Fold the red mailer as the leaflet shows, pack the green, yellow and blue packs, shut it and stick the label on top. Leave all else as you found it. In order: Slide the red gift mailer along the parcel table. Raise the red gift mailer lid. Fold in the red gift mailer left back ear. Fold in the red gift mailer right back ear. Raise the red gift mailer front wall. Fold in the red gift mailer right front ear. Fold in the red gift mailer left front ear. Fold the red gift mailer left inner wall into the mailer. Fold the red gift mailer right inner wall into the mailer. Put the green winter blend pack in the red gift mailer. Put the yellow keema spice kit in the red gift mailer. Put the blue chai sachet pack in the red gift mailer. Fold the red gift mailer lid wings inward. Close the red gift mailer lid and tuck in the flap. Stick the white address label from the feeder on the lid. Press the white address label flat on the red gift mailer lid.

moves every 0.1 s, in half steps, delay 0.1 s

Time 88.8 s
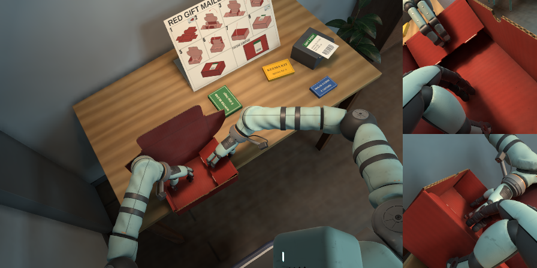C565 R489748334482597487415478451048t513510604i518570605m504572605e584695338 L455755317497598478420485442044t512489604i518432605m503433604e427702244

R516518491515502495500t500506500i500495500m500496500
R527518478522504499500t500506500i500495500
R530516468520502498500t500505500m500496500
R528516468512500496500t500505500i500495500m500496500
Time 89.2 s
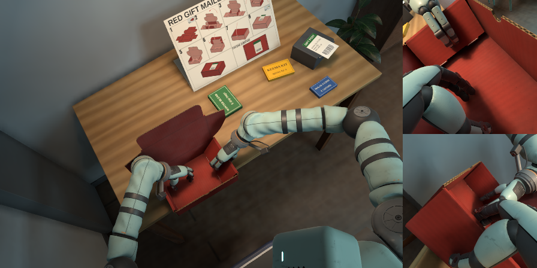C565 R493751331484599499414486451040t513516604i518568605m504569605e589692339 L454755317497598478420485442044t512489604i518432605m503433604e427702244

R520512479508500496500i500494500m500496500 Lm497476502
R509506493t500505499i500494500m500496500
Rt500496500i500498500m500498500
R501500503
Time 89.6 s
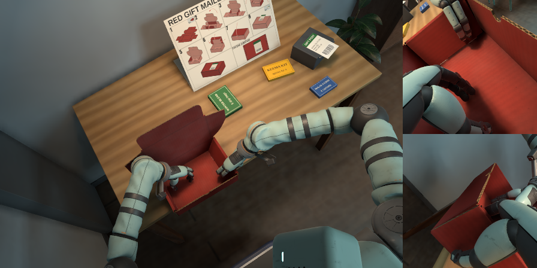C565 R496753327486599504414490451031t513521604i518564605m504564605e591692339 L454755317497598478420485442044t512489604i518432605m503433604e427702244

Rm500499500
L501498503500500500500m497477502
hold
R500498500
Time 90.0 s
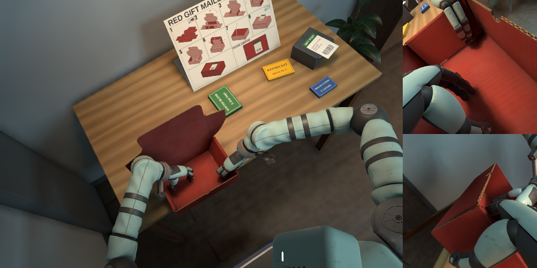C565 R496754328486599504414490450037t513515604i518564605m504564605e591692339 L454754318498598479420486442049t512489604i518432605m502421607e426701244

Lm499491500
L502508494m500495500
Ri500498500 Lm500499501
L502510494t501497500i500501500m502495499
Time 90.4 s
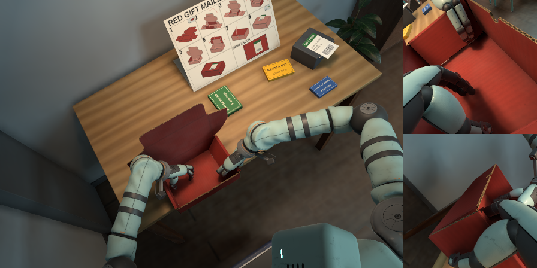C565 R496753328486599504414490450037t513514604i518564605m504564605e591691339 L454754318498598479420486441052t512489604i518432605m502417606e426701244

R503498497t500502500 L503516492495500502500t501487498i500507499m502502499
L502522488492500504500t502477496i499515498m502507500
R503500497 L503526486490500505500t503469490i499521495m502514500
R503500497503500499500t501509499i500493499m500497499 L502528484t499512501i500493501m502514502
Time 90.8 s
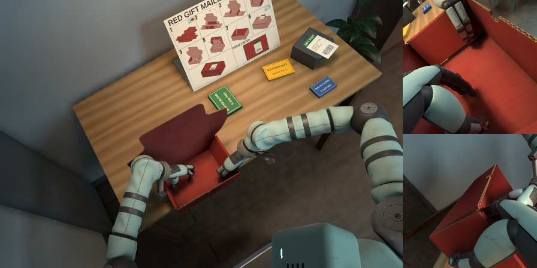C565 R497753328486599504414490450036t513515605i518564605m504564605e591691339 L455755318498598478421485441022t514468601i517447603m501418603e427702244

R503500499502500501500t501519496i500487498m500494499 Lm502516502
R502500501504500501500t502528491i500481495m500490497 Lm502516503
R501500503504500501500t503530487i499479493m500490497 Lm501513503
R499500502501500503500t503528487i499479492m500491497 Li501496500m500509503
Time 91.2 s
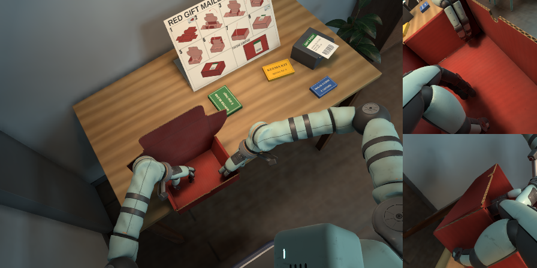C565 R498754328485599506414490450022t513524603i518559605m503559604e592691339 L456755317498597478421485441040t513487604i517436605m504433603e427702244

R499500502501500504500t503531486i499475491m500488497 Li501495500m500504503
R499500502499500504500i499475490m500487496 Li501495501m499500504
R497498501497500503500t504531485i499477491m501489497 Li501494501m499498504
R496496501497500503500t504530485m501491498 Li501493501m499495504
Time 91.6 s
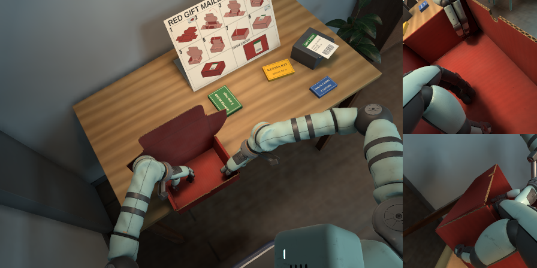C565 R498754328482598505414487450006t513531602i515548602m503550602e594693338 L455755317497597477421484441037t512489604i517437604m504442604e427702244

R494494498496500505500t504529485i501485494m500494499 Lm499491504
R495494496495500507500i499484493m500493498 Li501491501m499489504
R495494496496500505500t503530484m500493497 Li501490501m499487504
R497494497496500505500t503531483 Li501490501m499485504
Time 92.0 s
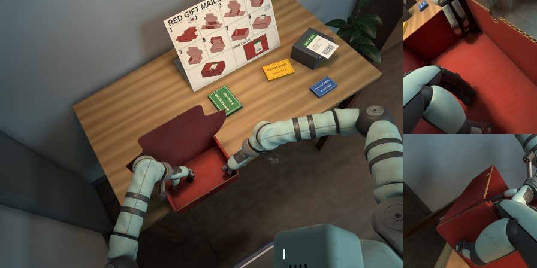C565 R498754329479598503414483451004t514530603i522546603m504547603e595694338 L455755317497597477421483442038t512489604i517436605m504442604e427702244

R497492497496500505500 Li501489501m499484504
R495492496497498503500 Lm498483504
R495492496496498501500 Li501489500m498481503
R495492496496498499500 Lm498480503
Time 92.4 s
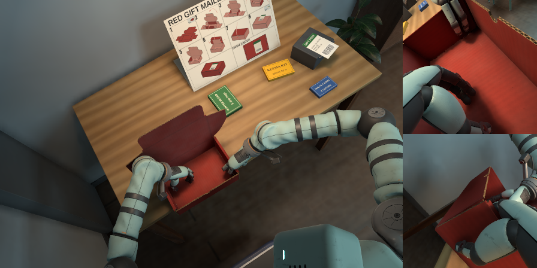C565 R498754329477597500415480451004t514531603i522546603m504548603e596695337 L455755316497597477421483441040t512489604i518434605m504439604e426702244

R495490496497500497500m500492496 Li501489500m498479503
R495490496498500495500 Lm498478503
R494490498498498495500 Lm497477502
R494490498497498497500 Lm497476502
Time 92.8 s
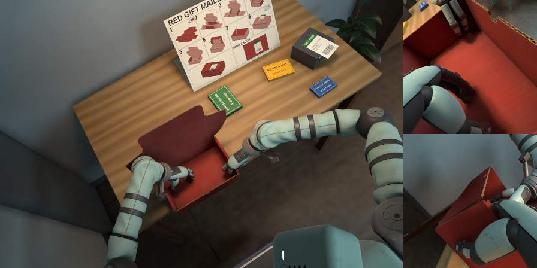C565 R498754328480598499414482451004t514531603i522546603m503547603e595694338 L455755316497597477421483441041t512489604i518433605m504438604e426702244

Lm497475502
Li501490500
Ri495484492m501492495 Li501490500m497477502
Li501492500m498477502
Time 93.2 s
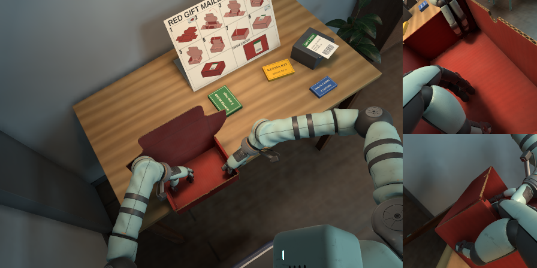C565 R498754328481598498415483451004t514531603i521546604m503547603e594694338 L455755316497597477421484441045t512489604i518430605m503433604e426702244

R494494498498500499500t502525488i496487494m501493496 Lm498479503
R494506498497500497500t502518492i498492496m500496497 Li500497500
R494516498498500495500t501514495i500496498m500497498 Li499500500m498484503
R494522498t501510497i501498500m500498499 Li499506500m498486504
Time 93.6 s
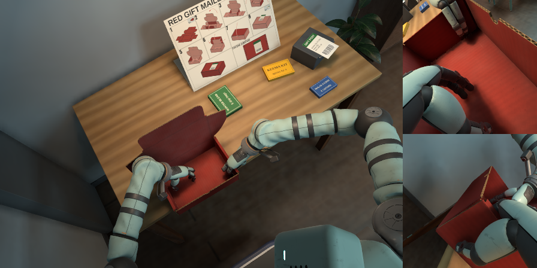C565 R498754328483598497414483451004t513531603i517547604m504548602e593695338 L455755317497597478421484441051t512490604i519424605m503427604e426702244

R494524498t501508498i500498500 Li499508500m499488504
Rt501508498i500497499m500501502 Lm499489505
R496520499t501507498i500498499 Lm499490504
Rt501506498 Lm500491504
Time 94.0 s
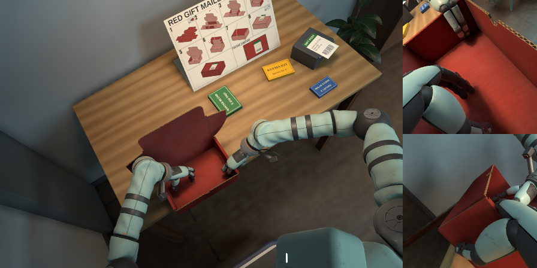C565 R498755328483599497414484451006t513530604i517547604m504549604e593695337 L456754317497598478421485441047t512490604i518431606m503428605e427702244

Ri500499499m500501500 Lm500491504
Lm500492504
Rt501505499i500499500 Lm500493504
Lm500493504
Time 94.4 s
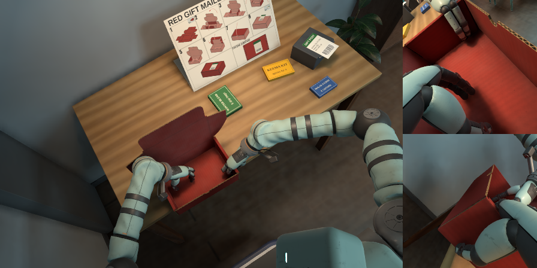C565 R498755328483599497414484451007t513529603i517548604m504550604e593695337 L456754317498598479421485441047t512490604i518432606m503429605e427702244

Ri500499500 Lm500494504
hold
R496516501 L492520504497506509500m500495504
R497512501 L490512518507510515500m500496504
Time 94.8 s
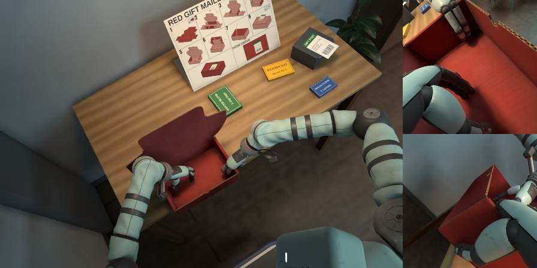C565 R498755328483599497414484451008t513529604i517548604m504550604e593696337 L456754317497598479420485442046t512490604i518432606m504429606e427702244

R497508503 L481508525522512521500
R497506503500498500500 L472508526538512524500m498493502
R499502504t500505499 L467508522546512527500m498494501
R499500504t500505498i500497499m500499500 L464506517548512525500m498495500
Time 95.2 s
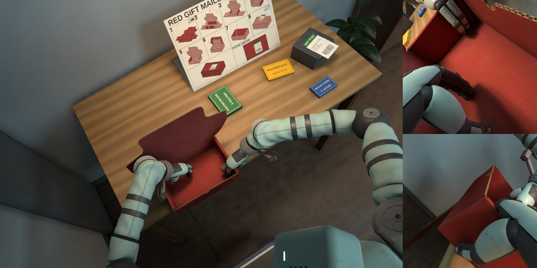C565 R498755329483599496415484451007t514529604i518548604m504550604e593695338 L451754323482598503417486446046t512489604i518432606m505429608e425704239

R490500516t500505499 L466506524534508518500m497497500
R480500533500498500500 L468504536m498500499
R474500544 L468502544501498503500m500505498
R471500547500498500500t500506498m500499500 L469504546499496502500m501506497
